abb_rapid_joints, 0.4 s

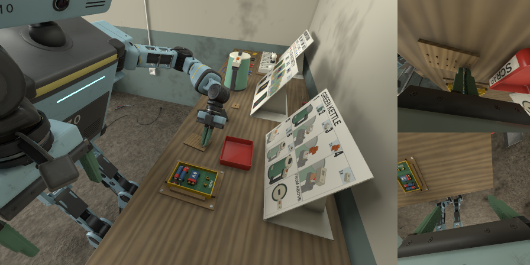R joints 139 62 -82 122 -66 107 -116, 381 -281 286, 1 1 -100, 0 -100 -1, 110. L joints 93 60 -81 103 109 -62 114, 466 217 25, -7 -59 -81, 99 -14 2, 5. Torso joints 406. Base. Camera 611 -370 560, -22 75 -63, 95 31 4
T_ROB_R: MoveAbsJ [139.3,62.1,-82.4,122.1,-65.8,106.5,-115.6], vmax, fine, tool0;
T_ROB_R: g_MoveTo 110.0;
T_ROB_L: MoveAbsJ [93.2,60.1,-81.3,103.3,108.6,-61.9,114.2], vmax, fine, tool0;
T_ROB_L: g_MoveTo 5.0;
Set_torso [406.5];
Set_base [0.0,0.0,0.0];

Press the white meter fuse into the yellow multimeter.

T_ROB_L: MoveAbsJ [94.1,60.3,-80.7,103.9,109.0,-62.9,115.2], vmax, fine, tool0;
T_ROB_L: g_MoveTo 0.0;
Set_base [0.0,-0.1,0.0];
